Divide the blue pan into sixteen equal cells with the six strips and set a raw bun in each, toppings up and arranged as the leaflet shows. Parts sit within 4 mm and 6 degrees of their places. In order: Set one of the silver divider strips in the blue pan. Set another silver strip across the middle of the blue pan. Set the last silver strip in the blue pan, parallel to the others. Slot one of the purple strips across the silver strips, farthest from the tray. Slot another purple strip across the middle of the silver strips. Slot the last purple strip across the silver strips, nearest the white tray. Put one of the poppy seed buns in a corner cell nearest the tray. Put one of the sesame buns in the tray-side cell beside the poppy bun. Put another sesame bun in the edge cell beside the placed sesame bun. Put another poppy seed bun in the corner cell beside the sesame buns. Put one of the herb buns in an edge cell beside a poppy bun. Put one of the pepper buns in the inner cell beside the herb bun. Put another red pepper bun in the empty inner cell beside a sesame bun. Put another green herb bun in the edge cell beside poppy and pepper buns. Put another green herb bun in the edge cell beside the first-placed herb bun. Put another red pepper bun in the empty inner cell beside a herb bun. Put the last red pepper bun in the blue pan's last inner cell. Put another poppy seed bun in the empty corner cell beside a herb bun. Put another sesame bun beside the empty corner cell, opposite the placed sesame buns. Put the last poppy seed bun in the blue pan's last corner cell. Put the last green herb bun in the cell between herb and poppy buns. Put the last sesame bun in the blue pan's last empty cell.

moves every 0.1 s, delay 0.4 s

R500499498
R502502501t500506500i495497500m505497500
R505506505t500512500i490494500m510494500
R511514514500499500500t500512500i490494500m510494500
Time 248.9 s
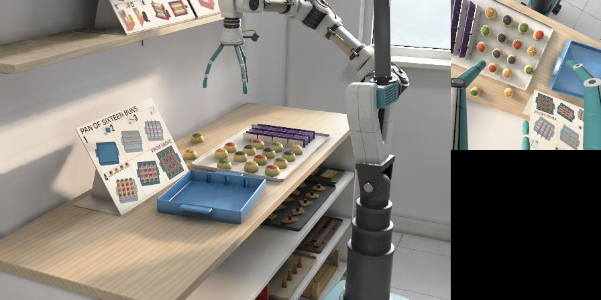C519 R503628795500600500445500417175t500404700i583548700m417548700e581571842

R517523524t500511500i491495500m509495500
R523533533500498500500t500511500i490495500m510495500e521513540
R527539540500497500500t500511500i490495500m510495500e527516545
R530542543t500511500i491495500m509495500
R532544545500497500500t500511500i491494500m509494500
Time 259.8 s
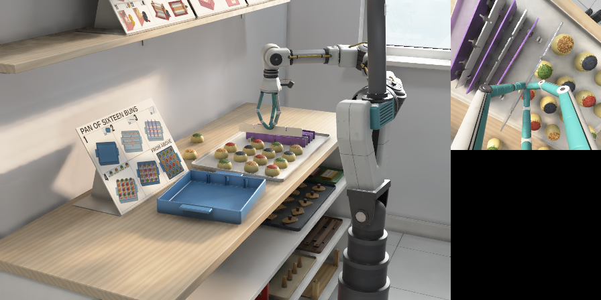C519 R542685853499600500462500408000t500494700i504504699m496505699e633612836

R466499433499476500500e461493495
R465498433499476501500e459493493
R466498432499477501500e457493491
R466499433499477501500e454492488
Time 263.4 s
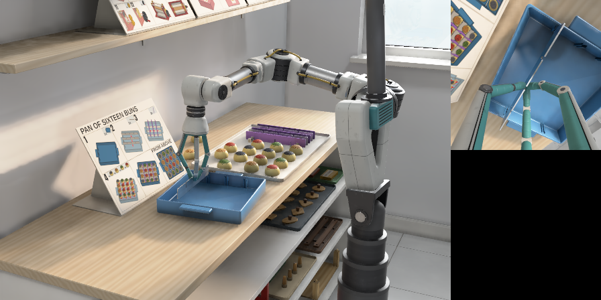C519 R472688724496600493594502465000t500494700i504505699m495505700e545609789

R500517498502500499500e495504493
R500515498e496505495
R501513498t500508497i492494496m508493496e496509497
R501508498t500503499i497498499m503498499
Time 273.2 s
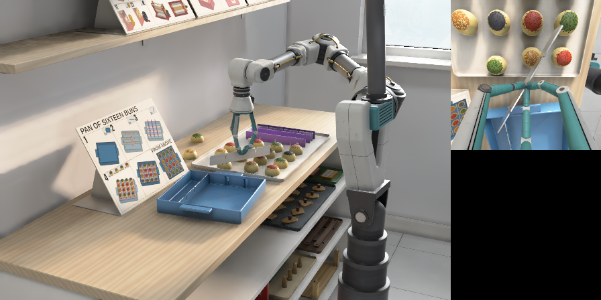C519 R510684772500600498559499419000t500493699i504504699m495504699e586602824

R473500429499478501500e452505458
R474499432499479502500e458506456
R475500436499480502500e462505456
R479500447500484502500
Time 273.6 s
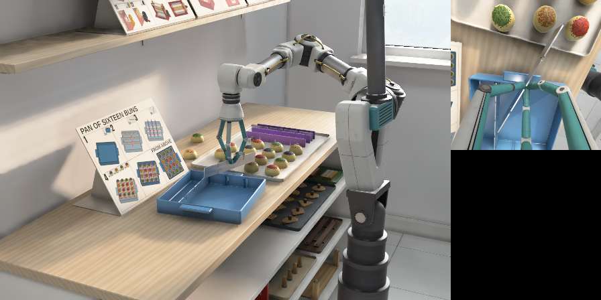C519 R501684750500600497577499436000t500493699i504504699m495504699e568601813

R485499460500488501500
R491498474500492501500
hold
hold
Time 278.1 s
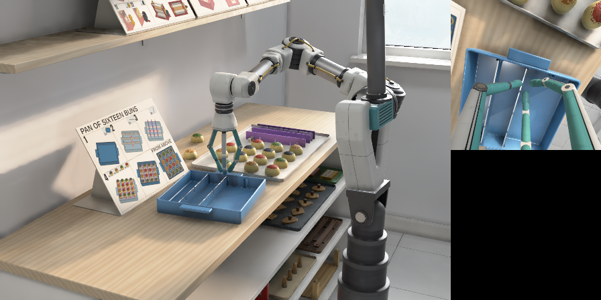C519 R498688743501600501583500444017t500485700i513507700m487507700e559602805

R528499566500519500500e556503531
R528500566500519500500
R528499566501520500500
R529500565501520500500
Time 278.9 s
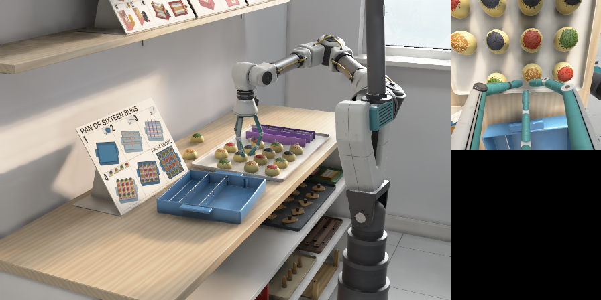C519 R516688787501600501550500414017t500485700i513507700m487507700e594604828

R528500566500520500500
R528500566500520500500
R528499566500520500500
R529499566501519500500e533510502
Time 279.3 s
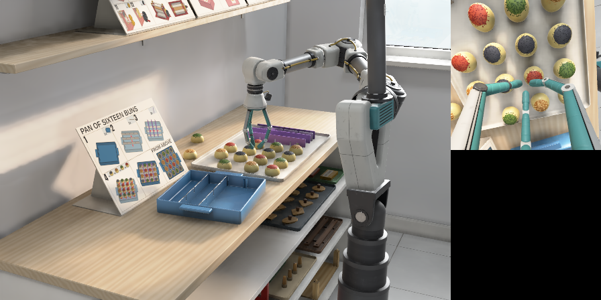C519 R526689809500600501530501405017t500485700i513507700m487507700e611607834

R529499566501519500500e530509501
R528499566501519500500e525507500
R528499565501520500500e520507500
R529499565501520500500e516506500
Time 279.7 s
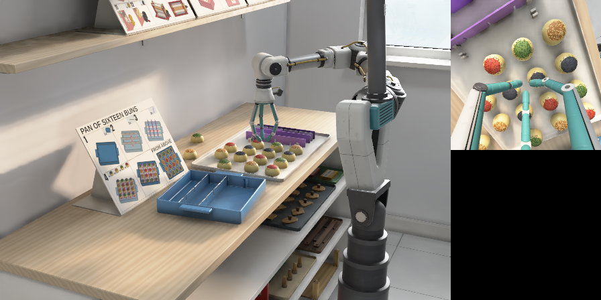C519 R535689831500600500508500400017t500485700i513507700m487507700e625610836

R529499566501520500500
R528499565501519500500
R527499562501518500500
R524499555501517500500
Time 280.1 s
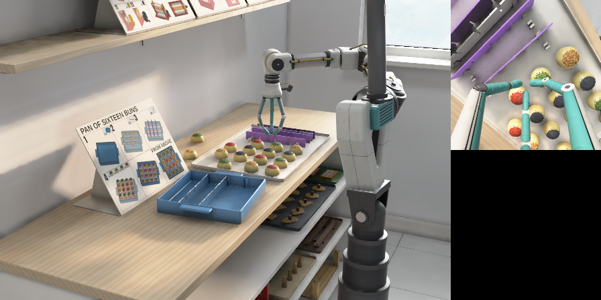C519 R544689853500600500486500401017t500485700i513507700m487507700e634613836

R519498543501513500500
R513498529501509500500
R507498515
hold
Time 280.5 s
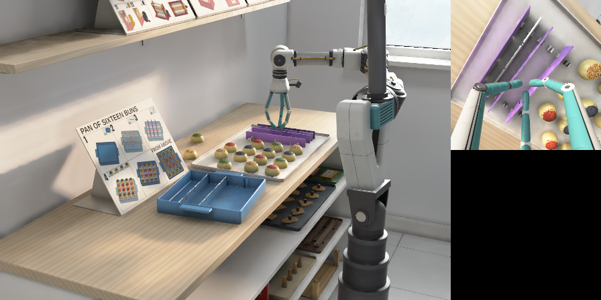C519 R553689874500600500466500406017t500485700i513507700m487507700e637615836

hold
hold
hold
R500503498500501500500e496499501
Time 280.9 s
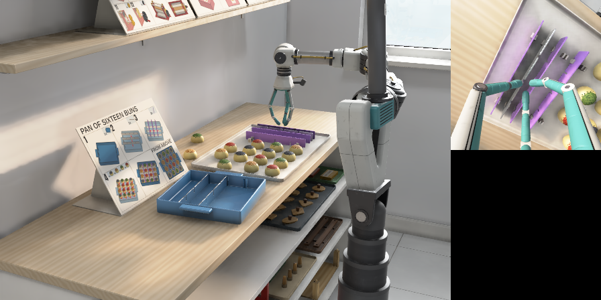C519 R557689884500600500456500410017t500485700i513507700m487507700e637616836

R500508498e497501501
R500515498e497502501
R500520499t500503500i497498500m503499500
R500519499t500505500i495497500m505497500
R501516498t500505500i495497500
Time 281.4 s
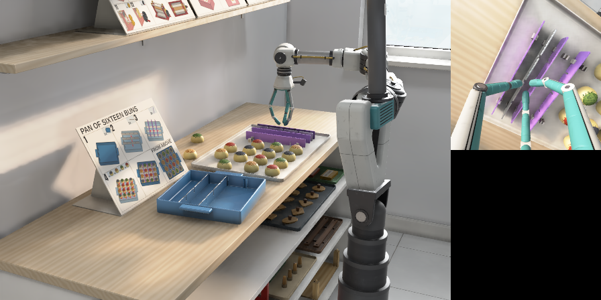C519 R558689884500600500456500410017t500485700i513507700m487507700e637616836

R501509498t500505500i495497500m505497500
Rt500505500i495497500m505497500
Rt500501500i495497500m505497500
Rt500502499i498498499m501499499
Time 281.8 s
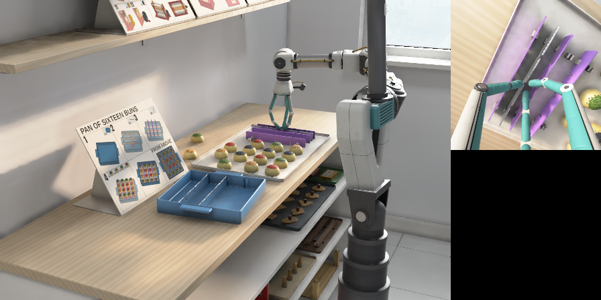C519 R557695884500600500455500410012t500488700i511506700m489506700e636617836

Rt500507497i494496496m506496497
Rt500512495i489493494m510493494
R500495499t500512496i488492495m511492495
R500489498i489492495
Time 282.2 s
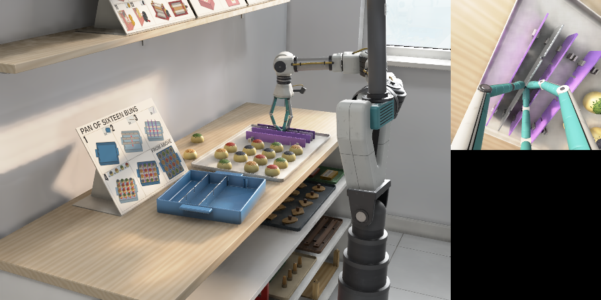C519 R558698884500600500455500410003t500491700i506504701m494504700e637617836

R500477498i490492495
R500465497t500510496
R498460491500498500500
R495463481500495500500
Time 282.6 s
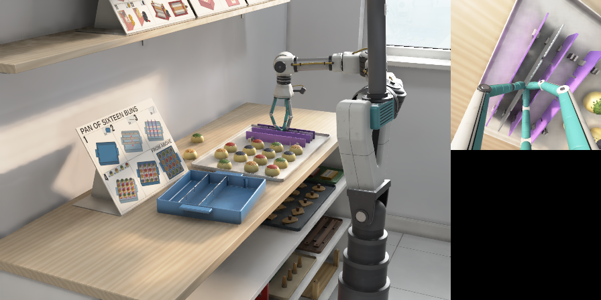C519 R558698884500600500455500411000t500492699i504503699m495504699e637618836

R490474466500491500500e503491498
R486485452500487500500
R483493441500484500500
R481497434499482500500
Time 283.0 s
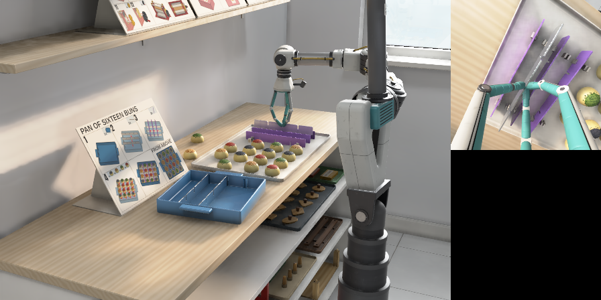C519 R557690884500600500456500410000t500492699i504503699m495504699e637615836

R480499431499481500500
R480499430499480500500t500510497i491491495m510491495e494496500
R480499430499480500500e491494500
R480498430499481500500e486492500
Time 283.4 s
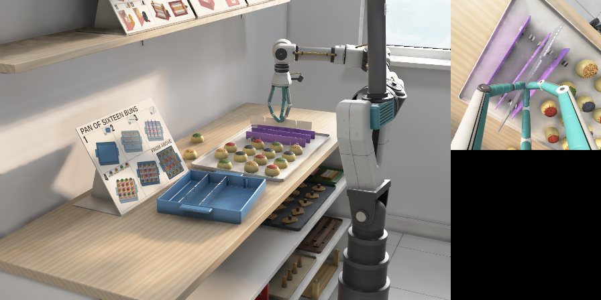C519 R553683871500600500467500406000t500492699i504503699m495504699e639613835

R479499430499481500500e484492500
R479499430499481500500
R480499430499481500500
R480499430498481501500
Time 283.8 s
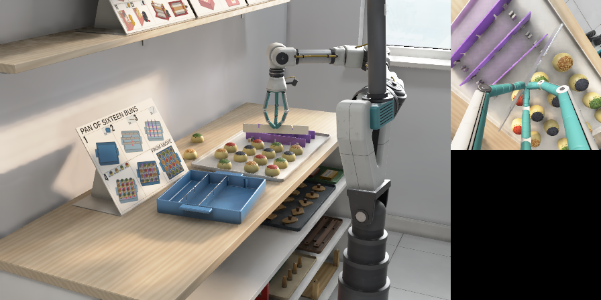C519 R546683849500600500489500401000t500492699i504503699m495503699e638612835

R480499431498481501500e471491498
R480498431499480501500
R480499431499480500500
R479499430499481500500
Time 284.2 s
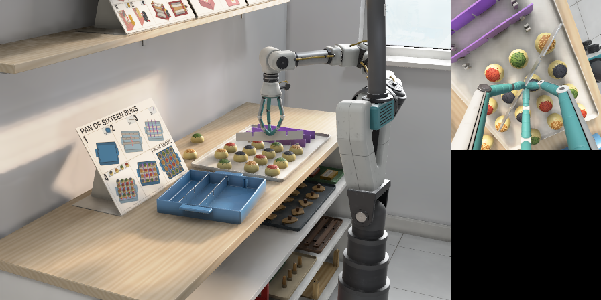C519 R539684827500600500510500401000t500492699i504503699m495503699e631609835

R479499430499481500500e455490491
R480499430499481501500e455490489
R480498430499481501500e454488486
R480499430499481501500t500511496i492491496m509491495e452491484
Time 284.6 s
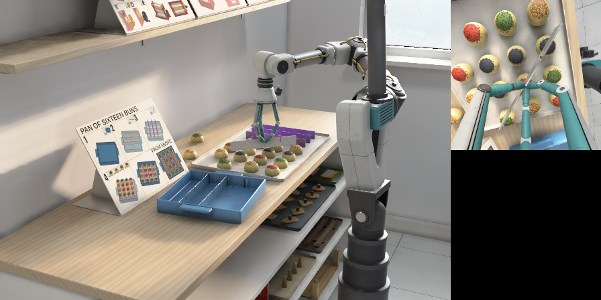C519 R533684805500600499532499405000t500492699i504503699m495503699e620606834

R480499431499481501500e450493481
R479499431499481501500e450493478
R480499431499481501500
R480500430499481501500
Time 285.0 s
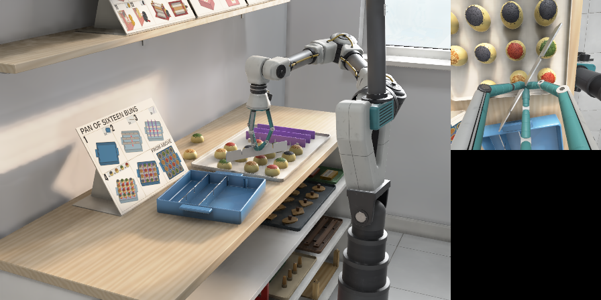C519 R525684782500600498551499414000t500492700i504503699m495503699e604602831

R480499430499481501500
R480499430499481501500e448499463
R479499431499481501500e451497460
R480500430499480501500
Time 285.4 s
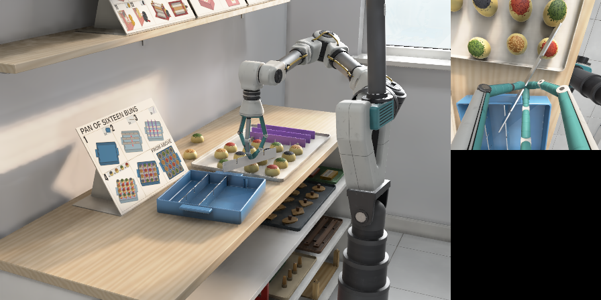C519 R519684760499600498568499427000t500492699i505502699m495503699e586599823

R481499433499481501500
R482499437499483502500
R485499448499486501500
R489499461500489501500e479502474
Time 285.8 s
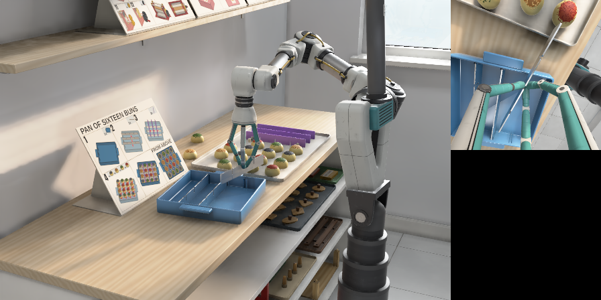C519 R512684738499600497583499444000t500492699i505502699m495503699e568598811

R494499476500493501500
Ri492491496m508491496
R500500495
hold
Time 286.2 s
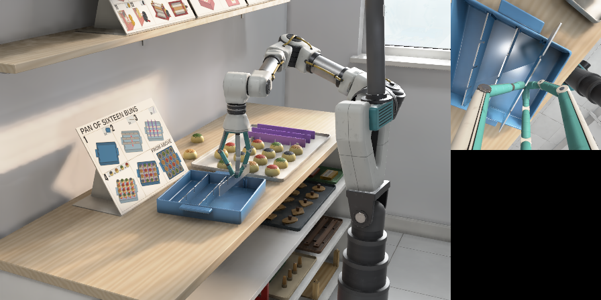C519 R505684718499600496592499461000t500492699i505502699m495503699e554599797

hold
hold
R501501499499502501500
R502504500499504502500
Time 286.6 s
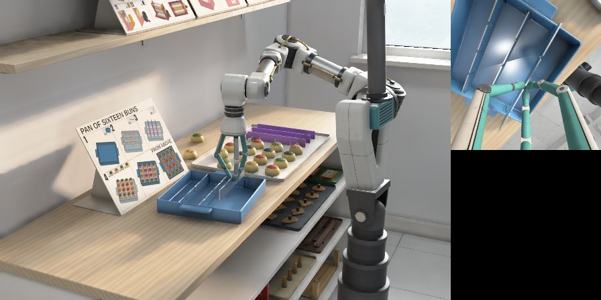C519 R504684712499600496594500467000t500492699i505502699m495503699e551598793

R502508500
R502510500500502502500
R501509501
R501508502
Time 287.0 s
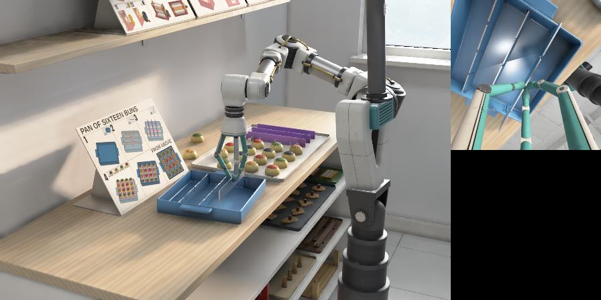C519 R504684712498600496594500466000t500492699i505502699m495503699e551599793

R501508502501500500500
R501509500502500499500i493491496m507491496
R500511497503500499500
R500514496503500499500
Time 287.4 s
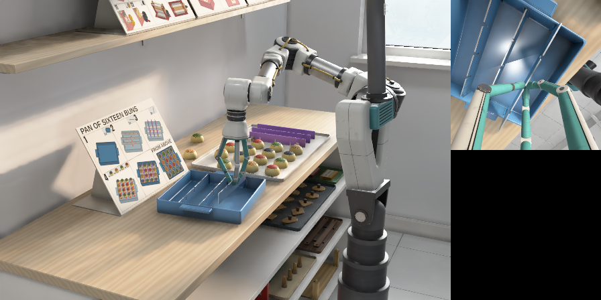C519 R504688712496600495593502464000t500492699i505502699m495503699e551600794

R500516497503500499500
R500516497
R500515498e496504496
R500513499t500509497i496493498m506493497e498504499
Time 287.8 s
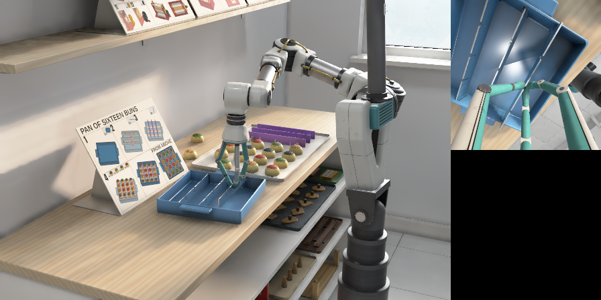C519 R504691713497600497593502464000t500492700i505502699m495503699e550601794

R500508499t500503499i498498499m502498499
Rt500499500i500501500m499500500
Rt500499500i501501500m498501500
Rt500498500i502501500m498501500
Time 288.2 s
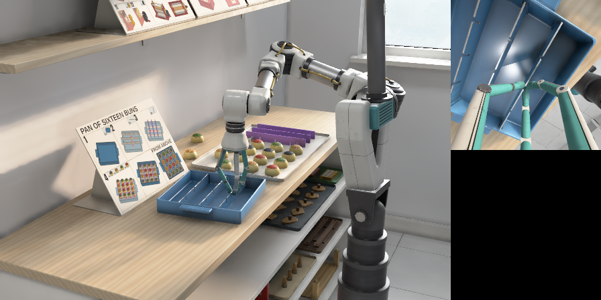C519 R504696712498600499593502464000t500491700i505502699m495502699e548603791

Rt500498500i502501500m498501500
Rt500495500i506503500m494503500
Rt500496500
Rt500498500
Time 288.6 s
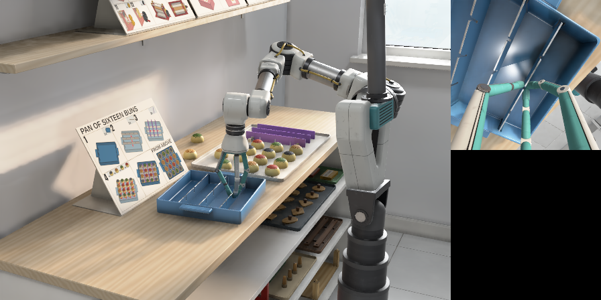C519 R504698712498600499593502464004t500490700i506504700m494504699e548604791

Ri502501500
hold
hold
R500493498t500499500i501501500m499501500
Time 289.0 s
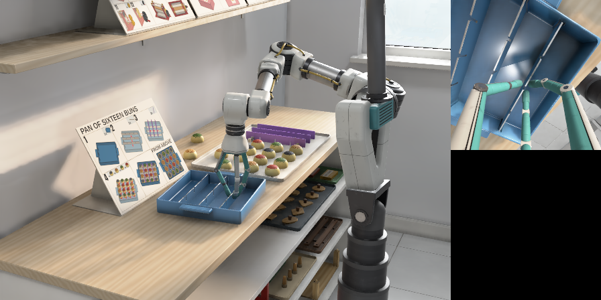C519 R504698712498600499593502464015t500485700i511506700m488507699e548604791

R501486499
R502475504500502500500
R505470512500504500500
R509474527500509500500
R515484541500514499500e530490534
R519492555500518499500e538492541
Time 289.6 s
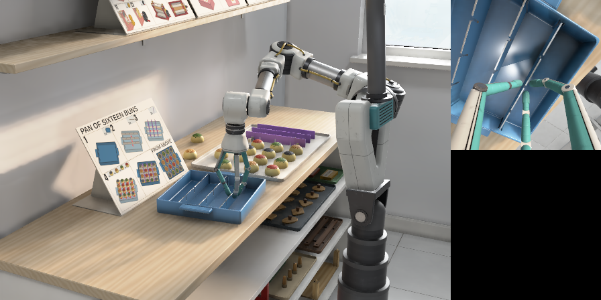C519 R504697712498600499593502464017t500485700i513508700m487508699e548603791

R522497563500520499500
R523499567500521499500
R523500568500522499500
R523500568500522499500e555503542
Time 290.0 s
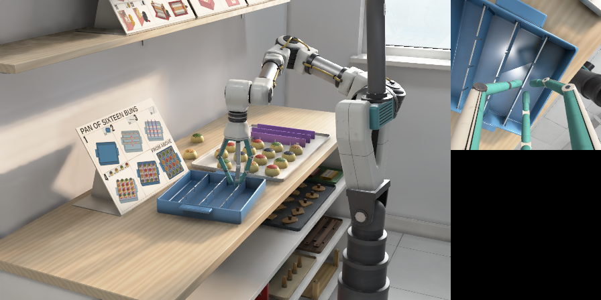C519 R505689718497600499591502458019t500484700i513508700m487508699e554599798

R523500568501523499500e556504538
R523500567501522499500e558505535
R523500567501522499500e558507531
R523500567500522499500e560508528
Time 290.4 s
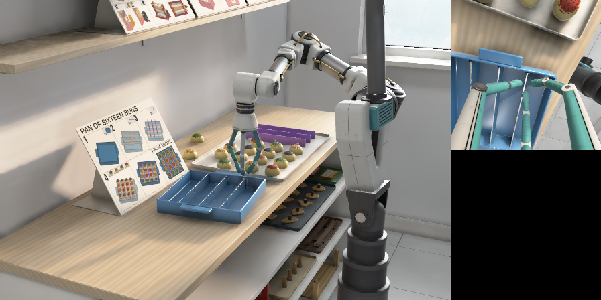C519 R513688741498600499577501437019t500484700i513508700m487508699e570598813

R523500568500523499500e559510524
R524500568500523500500e559511520
R524500568501522499500
R523499568501522500500
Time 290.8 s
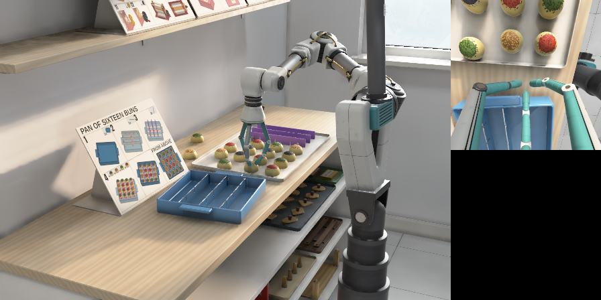C519 R520688761498600499562500421019t500484700i513508700m487508699e589600825

R523499568501522499500
R523499568501522499500e550514508
R523500568501522499500e545512505
R523500568501522499500e540512503
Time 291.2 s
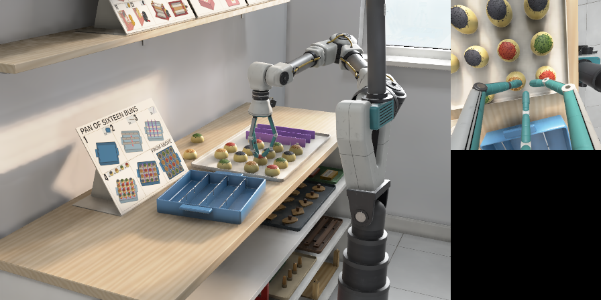C519 R529689786499600499537499407019t500484700i513508700m487508699e608603832

R523499567501522500500e539513502
R523499567501522499500e532514501
R523499568501522500500e528512500
R523500568501522499500e524509499
